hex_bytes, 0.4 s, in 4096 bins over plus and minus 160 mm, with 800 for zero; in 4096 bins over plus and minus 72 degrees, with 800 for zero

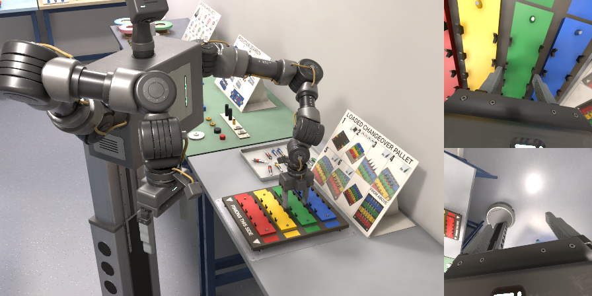R -116 646 819, 0 100 0, -52 0 -85, 110. L 242 1058 1490, 0 100 1, 95 -1 33, 64. Base. Camera 1107, -1 49 87, 100 1 0

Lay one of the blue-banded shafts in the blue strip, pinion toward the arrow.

800800800800800800000AC29A26068067FDBC3C73800800800
